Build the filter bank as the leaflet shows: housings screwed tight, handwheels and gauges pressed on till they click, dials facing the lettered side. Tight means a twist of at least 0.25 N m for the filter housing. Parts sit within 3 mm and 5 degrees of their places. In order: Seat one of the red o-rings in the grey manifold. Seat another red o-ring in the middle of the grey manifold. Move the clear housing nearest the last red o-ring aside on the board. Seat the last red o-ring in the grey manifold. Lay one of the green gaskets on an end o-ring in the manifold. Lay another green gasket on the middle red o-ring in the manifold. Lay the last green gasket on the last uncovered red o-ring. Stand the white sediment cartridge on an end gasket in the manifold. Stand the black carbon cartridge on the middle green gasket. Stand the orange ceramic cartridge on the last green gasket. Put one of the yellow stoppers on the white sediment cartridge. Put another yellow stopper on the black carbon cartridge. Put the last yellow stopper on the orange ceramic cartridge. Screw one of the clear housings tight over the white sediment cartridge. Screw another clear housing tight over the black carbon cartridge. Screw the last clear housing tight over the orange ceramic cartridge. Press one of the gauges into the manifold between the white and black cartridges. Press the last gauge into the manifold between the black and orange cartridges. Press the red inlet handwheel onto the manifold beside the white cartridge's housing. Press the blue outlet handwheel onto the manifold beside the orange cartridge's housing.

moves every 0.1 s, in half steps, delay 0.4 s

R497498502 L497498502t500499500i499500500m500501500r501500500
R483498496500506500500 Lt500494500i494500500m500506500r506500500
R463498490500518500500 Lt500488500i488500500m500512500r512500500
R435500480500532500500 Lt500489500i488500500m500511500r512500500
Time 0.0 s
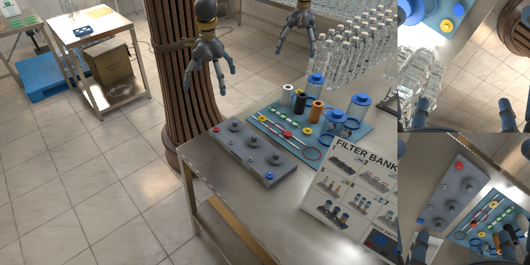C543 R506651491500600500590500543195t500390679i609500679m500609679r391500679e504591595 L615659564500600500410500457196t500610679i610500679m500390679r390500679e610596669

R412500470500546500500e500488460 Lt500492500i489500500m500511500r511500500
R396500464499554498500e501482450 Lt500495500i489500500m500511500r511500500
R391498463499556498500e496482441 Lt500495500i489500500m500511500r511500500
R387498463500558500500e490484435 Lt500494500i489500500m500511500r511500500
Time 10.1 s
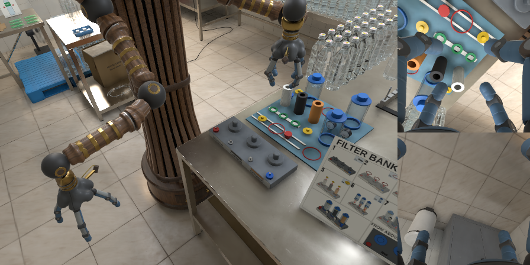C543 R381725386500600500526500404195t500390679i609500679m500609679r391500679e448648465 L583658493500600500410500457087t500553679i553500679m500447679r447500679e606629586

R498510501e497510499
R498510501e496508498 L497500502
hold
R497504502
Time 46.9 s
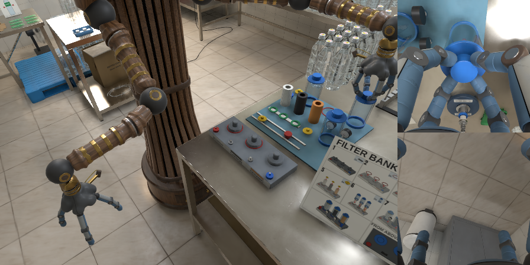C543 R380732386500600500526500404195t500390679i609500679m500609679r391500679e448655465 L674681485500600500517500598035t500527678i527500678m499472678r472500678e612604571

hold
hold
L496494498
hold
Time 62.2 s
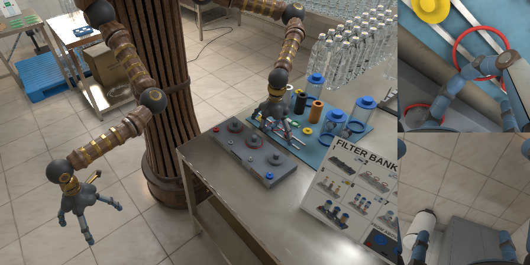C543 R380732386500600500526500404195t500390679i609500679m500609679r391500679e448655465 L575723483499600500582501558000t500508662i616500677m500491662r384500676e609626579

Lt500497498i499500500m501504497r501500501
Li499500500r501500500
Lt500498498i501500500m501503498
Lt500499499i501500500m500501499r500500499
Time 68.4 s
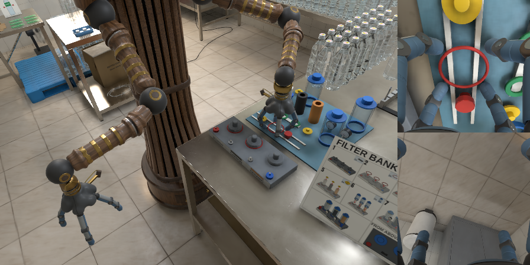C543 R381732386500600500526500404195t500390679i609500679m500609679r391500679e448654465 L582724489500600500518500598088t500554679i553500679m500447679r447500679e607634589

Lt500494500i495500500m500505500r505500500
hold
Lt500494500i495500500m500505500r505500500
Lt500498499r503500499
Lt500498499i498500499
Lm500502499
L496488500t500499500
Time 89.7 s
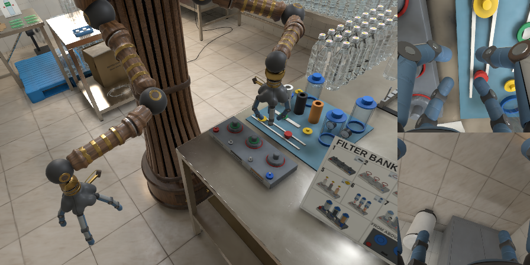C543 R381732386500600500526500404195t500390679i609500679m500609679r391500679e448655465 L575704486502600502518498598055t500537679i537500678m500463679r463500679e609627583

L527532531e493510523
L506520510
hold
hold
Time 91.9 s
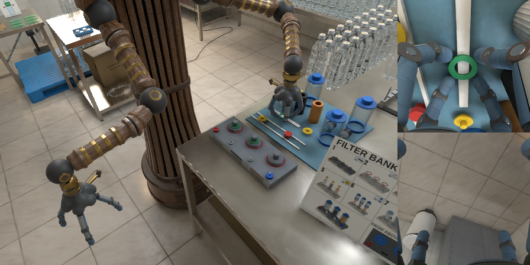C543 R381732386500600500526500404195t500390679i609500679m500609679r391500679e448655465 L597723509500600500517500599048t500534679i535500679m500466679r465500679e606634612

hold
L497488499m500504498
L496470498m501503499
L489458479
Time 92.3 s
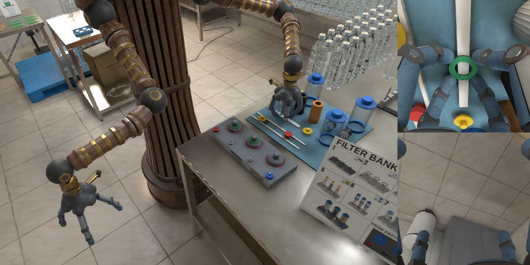C543 R381732386500600500526500404195t500390679i609500679m500609679r391500679e448655465 L597723509500600500517500599043t500531679i533500679m500469679r469500678e606634612

L475458442
L465462411e514486399
L459468394
L454468387i497501499
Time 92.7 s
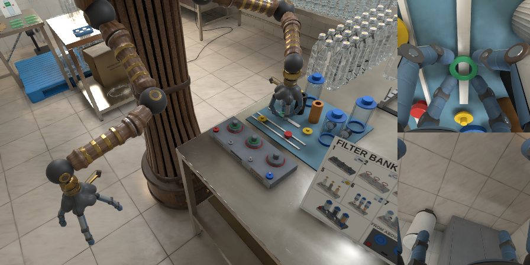C543 R381732386500600500526500404195t500390679i609500679m500609679r391500679e448655465 L597720509500600500517500599041t500531678i532500678m500471678r470500677e606632612

L454468387t500498500
L454468387e486488377
L457468388m500502500e479484378
L457468388i497500499e471484376
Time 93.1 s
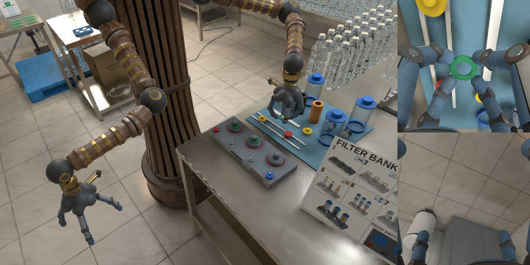C543 R380732386500600500526500404195t500390679i609500679m500609679r391500679e448655465 L591712491500600500517500599041t500531678i532500678m500471678r470500677e609630594

L454470387e464484380
L455474389e458482385
L460480395
L468496421
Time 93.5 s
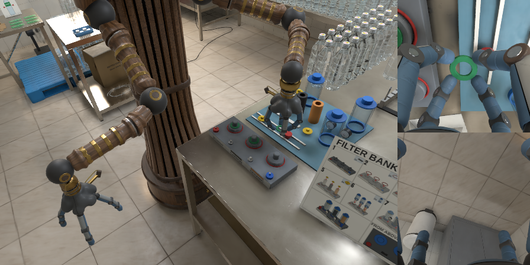C543 R381732386500600500526500404195t500390679i609500679m500609679r391500679e448655465 L581706466500600500517500599041t500531678i532500678m500471678r470500677e606627567

L481520455
L494526483
hold
hold
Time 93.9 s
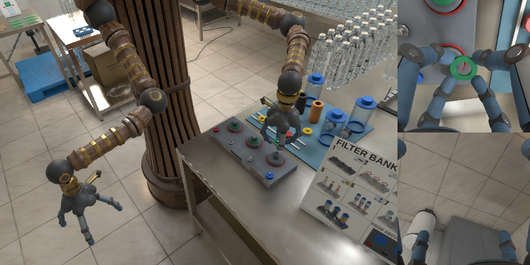C543 R380732386500600500526500404195t500390679i609500679m500609679r391500679e448655465 L572701441500600501517499599041t500531678i532500678m500471679r470500677e598623542

hold
L497500502
hold
hold
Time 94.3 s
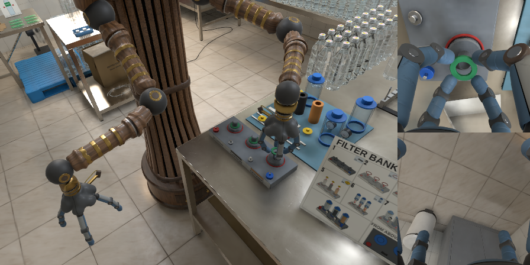C543 R380732386500600500526500404195t500390679i609500679m500609679r391500679e448655465 L570704434500600500517500599041t500530678i532500678m500471679r470500677e594625536

hold
L499500503
hold
hold
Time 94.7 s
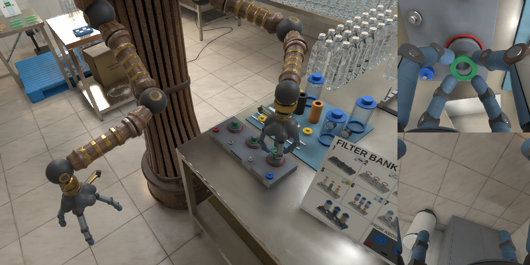C543 R380732386500600500526500404195t500390679i609500679m500609679r391500679e448655465 L570704434500600500517500599041t500530678i532500678m500471679r470500677e594625536

hold
L499504503
L501510502
L501518502
L498524501
L497526502t500498499m500503499r501501500e490510492
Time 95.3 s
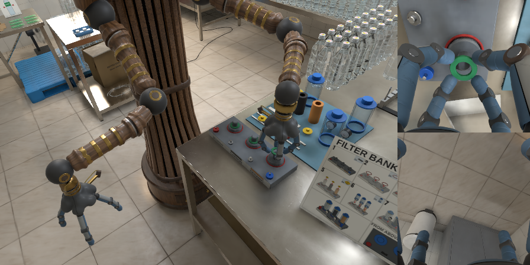C543 R380732386500600500526500404195t500390679i609500679m500609679r391500679e448655465 L570705434500600500517500599041t500530678i532500678m500471679r470500677e594625536

L499522503e492506491
L499512503
hold
hold
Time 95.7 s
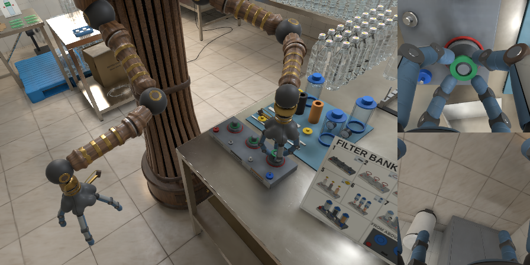C543 R380732386500600500526500404195t500390679i609500679m500609679r391500679e448655465 L570709434500600500517500599041t500531678i532500678m500471679r470500677e593628536

hold
hold
L501498502
L501496502
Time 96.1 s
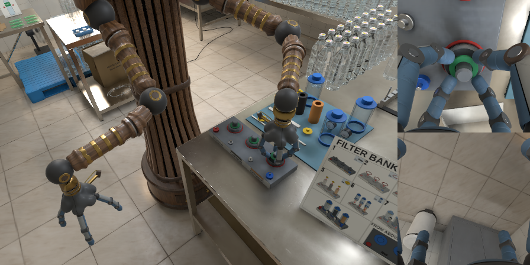C543 R380732386500600500526500404195t500390679i609500679m500609679r391500679e448655465 L570712434500600500517500599042t500531679i532500678m499470679r469501678e593628536

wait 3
Lt500498499i499500500m501502499r501500500
Lt500499500i499500500m500501500r501500500
L499498503500498500500t500501500i501500500m500499500r499500500
L499494503t500502500i502500500m500498500r498500500
L499476503t500503500i503500500m500497500r497500500
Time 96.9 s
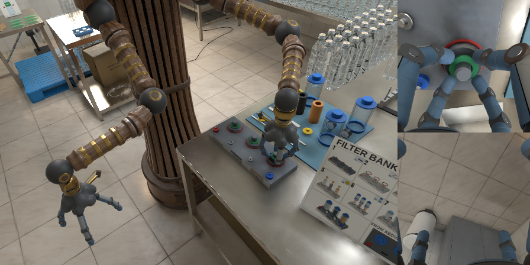C543 R380732386500600500526500404195t500390679i609500679m500609679r391500679e448655465 L570712434500600500517500599042t500532679i532500678m499470679r469501678e593628536

L501456509500502500500t500503500i503500500m500497500r496500500
L509440532t500503500m500495500
L517436560500502500500r497499501e536472546
L529452591500506500500e545480575
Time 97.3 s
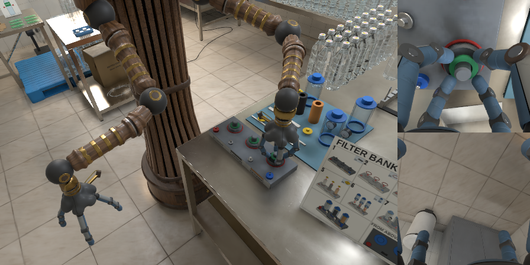C543 R380732386500600500526500404195t500390679i609500679m500609679r391500679e448655465 L570712434500600500516500599045t500533679i534500678m499469679r468501678e593628536

L537472611501510502500e547492596
L541484621501510502500i501500500r499500500e541500606
L542488622503510501500e535500611
L541490624503510501500e528498610
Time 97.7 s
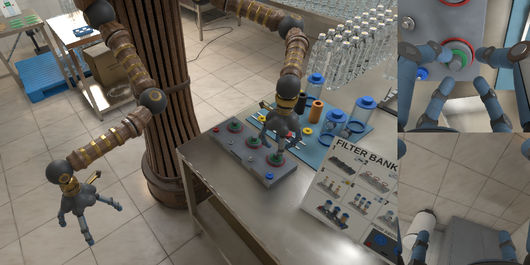C543 R380732386500600500526500404195t500390679i609500679m500609679r391500679e448655465 L573699443501600499518501598054t500537679i536500678m499464679r464500678e601622548

L539490622504510502500e522496614
L539488622504508502500e515494614
L541488624503508501500e508490618
L541488624503510501500e501488618
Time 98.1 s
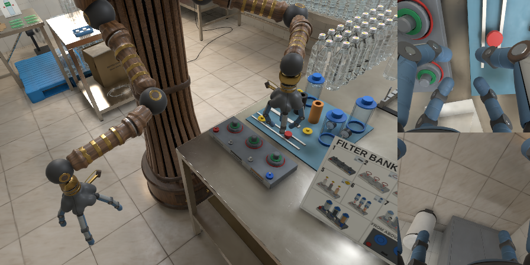C543 R381732386500600500526500404195t500390679i609500679m500609679r391500679e448654465 L581696466501600498525501597055t500537679i537500679m499463679r463500679e608622568

L541490624503510501500e494486617
L539490622503508501500e487484617
L538488620503508501500e480482617
L536488617503508501500e474480611
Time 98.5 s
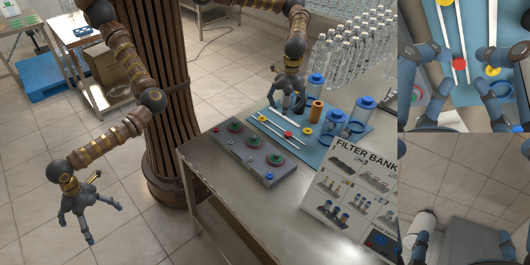C543 R380732386500600500526500404195t500390679i609500679m500609679r391500679e448654465 L590693493500600499531501595055t500537679i537500679m499463679r463500679e611621596

L533494607503508501500
L522508576503506501500
L512518542
L505514516
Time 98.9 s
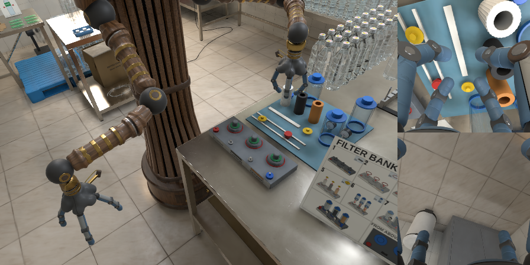C543 R381732386500600500526500404195t500390679i609500679m500609679r391500679e448654465 L599691519500600499538501593055t500537679i537500679m499463679r463500679e608617624

hold
hold
hold
hold
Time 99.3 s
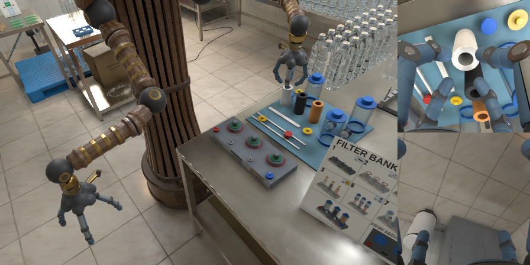C543 R380732386500600500526500403195t500390679i609500679m500609679r391500679e448655465 L605693536500600499542501591055t500537679i537500679m499463679r463500679e602616641

hold
Lt500504500i503500500m501496499r496500500
hold
L496502500
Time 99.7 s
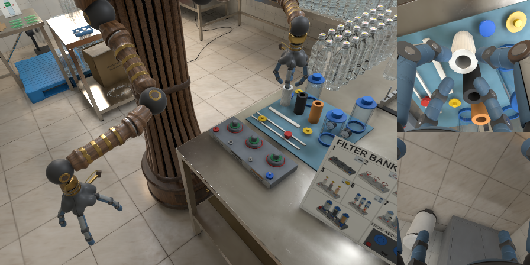C543 R381732386500600500526500404195t500390679i609500679m500609679r391500679e448655465 L605693537500600500542500591055t500537679i537500679m499463679r463500679e602616641

L496510500m500499500
L497520502
L497530502
L497532502
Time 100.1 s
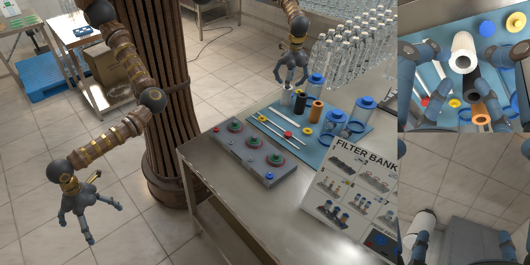C543 R381732386500600500526500404195t500390679i609500679m500609679r391500679e448655465 L605693537500600500542500591060t500540679i539500679m500461679r461500679e602616641

L497530502
L497516499
L497504499
hold
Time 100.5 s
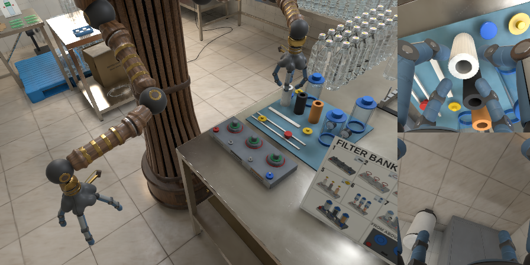C543 R381732386500600500526500404195t500390679i609500679m500609679r391500679e448655465 L605698537500600500542500591062t500541679i540500679m500459678r459500679e601619641

L497498502
hold
hold
Lt500494500i495500500m500505500r505500500
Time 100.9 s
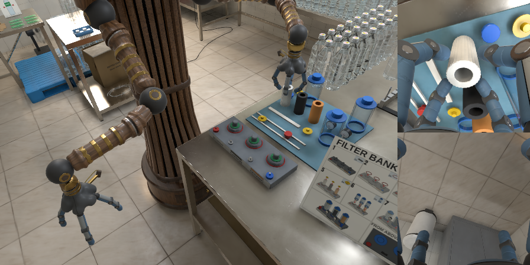C543 R381732386500600500526500404195t500390679i609500679m500609679r391500679e448655465 L605702537500600500542500591062t500541679i540500679m500459678r459500679e601621641

Lt500489500i489500500m500510500r511500500
Lt500489500i489500500m500511500r511500500
Lt500496498i495500498m500505498r506500498
Lt500492496i489500495m500512495r512500495
Lt500488494i483500491m500518491r518500491
L496486500t500488495i482500492m500518492r518500492
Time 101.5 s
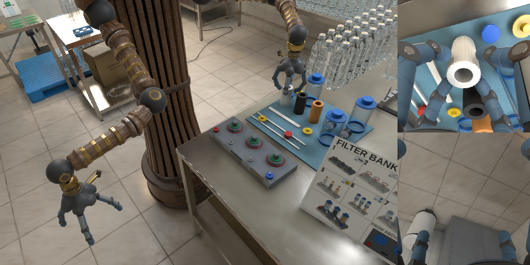C543 R381732386500600500526500404195t500390679i609500679m500609679r391500679e448655465 L605702537500600500542500591052t500535679i536500679m500463679r463500679e601621641

L492464498
L470450483e515476483
L438450461i484500493e524482456
L411458443500500500500e529496430
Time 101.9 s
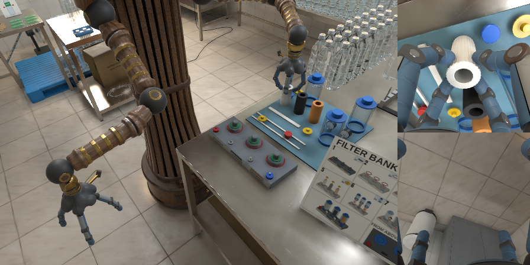C543 R381732386500600500526500404195t500390679i609500679m500609679r391500679e448655465 L605702537500600500542500591042t500530678i530500678m500469678r469500678e601621641

L397468431e530508410
L391476429e529512396
L391478429e526510389
L391476429e521508376
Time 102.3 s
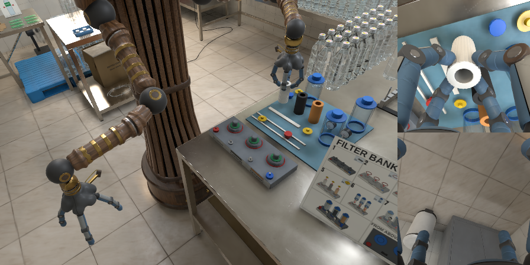C543 R380732386500600500526500404195t500390679i609500679m500609679r391500679e448655465 L598694533500600500542500591041t500530678i530500677m500469678r469501678e603618637

L389476430e513508368
L388476429498502501500e504510365
L388478429e494510359
L392478431e486502359
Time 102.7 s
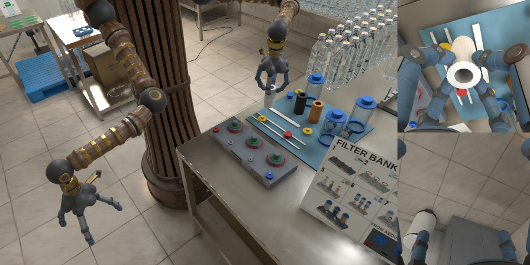C543 R381732386500600500526500404195t500390679i609500679m500609679r391500679e448655465 L576688517501600500542500591041t500530678i530500678m500469678r469501678e610619615

L397478435
L416490447
L445508466
L471514485
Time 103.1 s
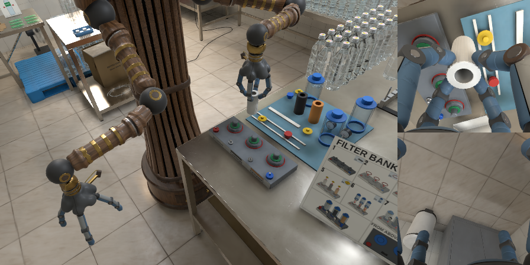C543 R381732386500600500526500404195t500390679i609500679m500609679r391500679e448655465 L552683501501600500542500591041t500530678i530500678m500469678r469501678e611620585

hold
Li484501493r518499492
L499500503
hold
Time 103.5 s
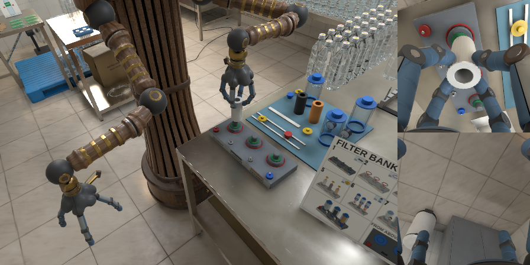C543 R380732386500600500526500404195t500390679i609500679m500609679r391500679e448655465 L534682488501600500542500591041t500530678i530500678m500469678r469501678e607621562

L498500501
L498504501502500499500
L498512501
L498522501
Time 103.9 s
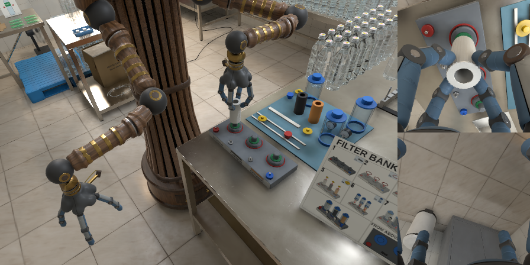C543 R380732386500600500526500404195t500390679i609500679m500609679r391500679e448655465 L533683488500600499542500591041t500530678i530500678m500469678r469500678e606622561

L499526503
L499526503
L499520503
hold
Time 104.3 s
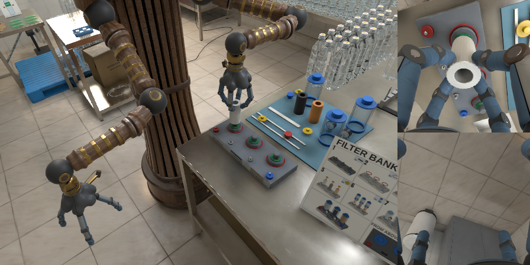C543 R380732386500600500526500404195t500390679i609500679m500609679r391500679e448655465 L533684488500600500542499591041t500530678i530500678m500469678r469500678e606623561

hold
L498500501t500491496i488501495m500513495r513499494
Lt500497499i496500498m500504498r505500498
L498500501500498500500t500501500i501500500m500499500r499500500
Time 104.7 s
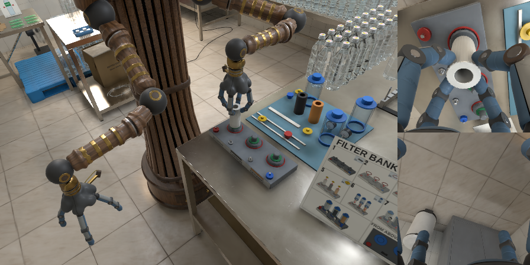C543 R380732386500600500526500404195t500390679i609500679m500609679r391500679e448655465 L533690488500600500542500591041t500530678i530500678m500469678r469500678e605626562

L498496501t500501500i501500500m500499500r499500500
L498480501500500500500t500502500i502500500m500498500r498500500e503484493
L500460504500502500500t500502500i502500500m500498500r498500500
L514446508t500506500i506500500m500494500r494500500
L533446515t500507500i507500500m500494500r493500500
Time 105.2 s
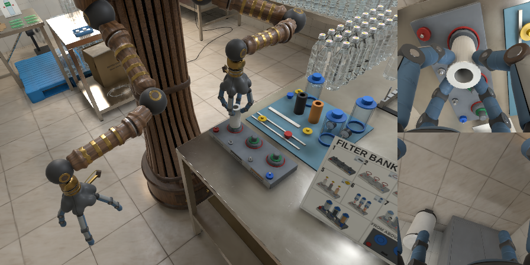C543 R380732386500600500526500404195t500390679i609500679m500609679r391500679e448655465 L533690488500600500542500591044t500531678i532500678m500468678r468500678e605626562

L569468527500492500500t500506500
L602496537500484500500i504500501m500497501e524492598
L618512544500482500500e520498613
L619516545500482500500e511504611
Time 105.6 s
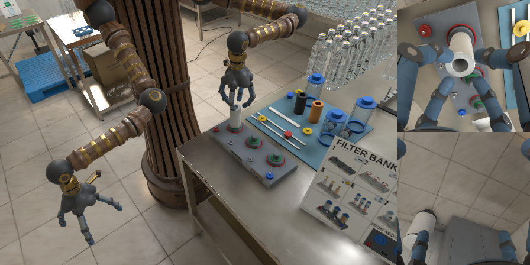C543 R380732386500600500526500404195t500390679i609500679m500609679r391500679e448655465 L535681489500600500542500591053t500536678i536500678m500464678r464500678e607622562

L618518544500482500500e505502601
L618518544502484499500e500500590
L617516542501484497500e497498585
L617514542499484498500e493498575
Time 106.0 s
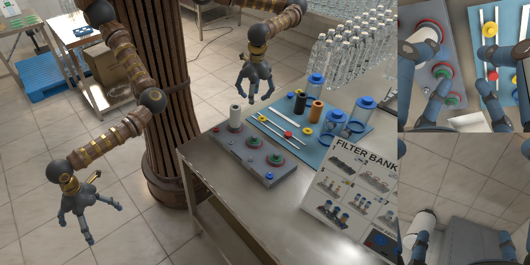C543 R380732386500600500526500404195t500390679i609500679m500609679r391500679e448655465 L558681497500600500532500595061t500540678i540500679m500460679r460500678e611619582

L618514544499484498500e491498565
L615516543501484497500e491500553
L611516541501482497500e492498543
L602516537499482498500e493500533
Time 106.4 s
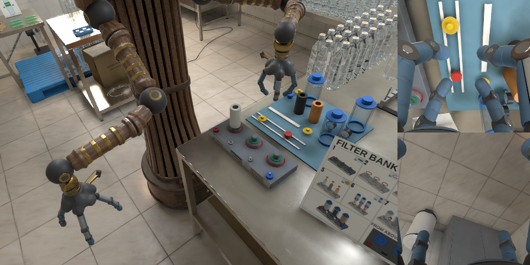C543 R380732386500600500526500404195t500390679i609500679m500609679r391500679e448654465 L584685506499600500520500598061t500540678i541500679m500460679r460500678e611620605

L569522527
L535526514
L510516505501500497500
hold
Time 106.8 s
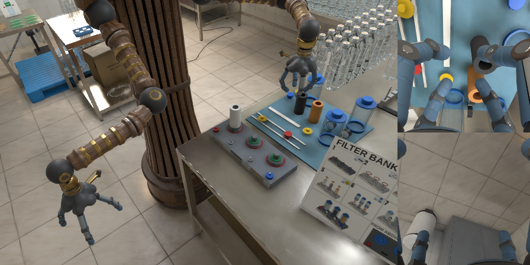C543 R381732386500600500526500404195t500390679i609500679m500609679r391500679e448655465 L610689516499600500507500600061t500540678i541500679m500460679r460500678e609619619

hold
hold
hold
hold
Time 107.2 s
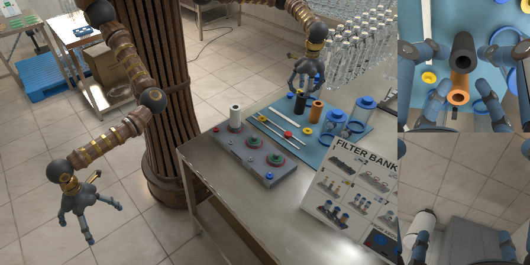C543 R381732386500600500526500404195t500390679i609500679m500609679r391500679e448655465 L618693519499600500504500600061t500540678i541500679m500460679r460500678e607621623

L497498499
hold
hold
hold
L496502500500498500500
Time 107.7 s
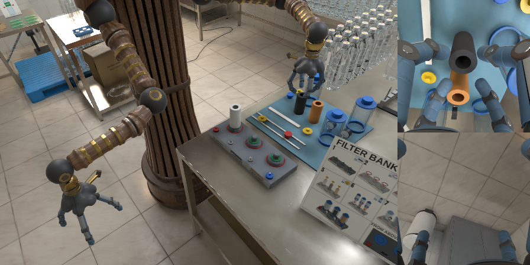C543 R381732386500600500526500404195t500390679i609500679m500609679r391500679e448655465 L618693519500600500504500600061t500540678i541500679m500460679r460500678e607621623

L496508500
L496520500
L496530500
L497534499
L498530501
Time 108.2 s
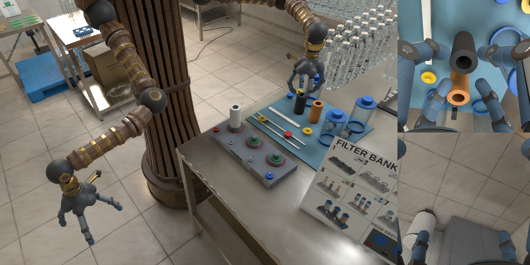C543 R381732386500600500526500404195t500390679i609500679m500609679r391500679e448655465 L618694518500600500503500600061t500540678i541500679m500460679r460500678e608621623

L497516502
hold
hold
Lt500498501i497500500m500503500r502500501
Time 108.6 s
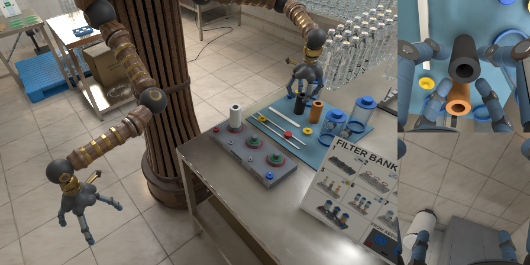C543 R381732386500600500526500404195t500390679i609500679m500609679r391500679e448655465 L618701518500600500504500600061t500540678i541500679m500460679r460500678e607625622

L498498501t500493501i491500500m500509500r507500501
Lt500491500r508500500
Lt500496499i493500498m500507498r507500498
Lt500498500i498500500m500502500r503500500
Lt500498499i498500499m500502499r502500499
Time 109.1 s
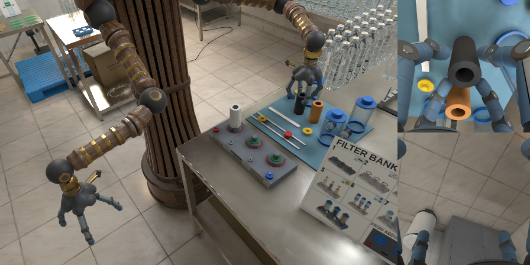C543 R380732386500600500526500404195t500390679i609500679m500609679r391500679e448655465 L618702518500600500504500600060t500540679i540500679m500460679r460500679e606626622

Lt500492498i491500497m499509497r509500497
Lt500488495i484500493m499517493r517500493
L497494502t500487494i481500491m500520491r519500491
L494474499e506484491
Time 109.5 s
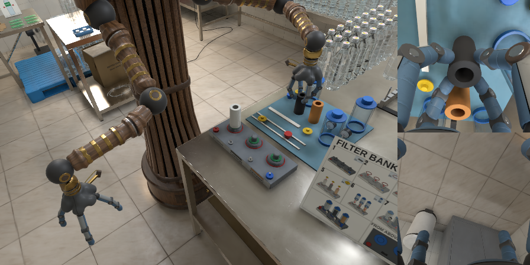C543 R381732386500600500526500404195t500390679i609500679m500609679r391500679e448655465 L618703518500600500503500600047t500534679i532500678m500467679r467500679e606626622

L487454491e511474484
L458448467m499518491e514480463
L426454443e517488437
L410462425e517494415
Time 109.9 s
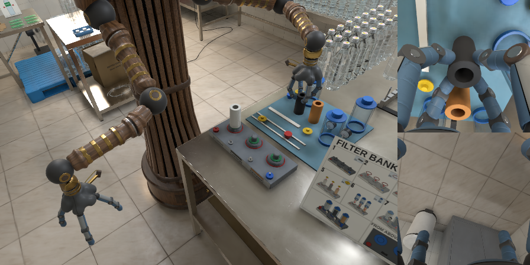C543 R381732386500600500526500404195t500390679i609500679m500609679r391500679e448655465 L618702518500600500504500600043t500531679i531501678m501469678r469500678e606626622

L401472418e513500402
L397476416e509500395
L398476418e504500391
L398476418e498500385
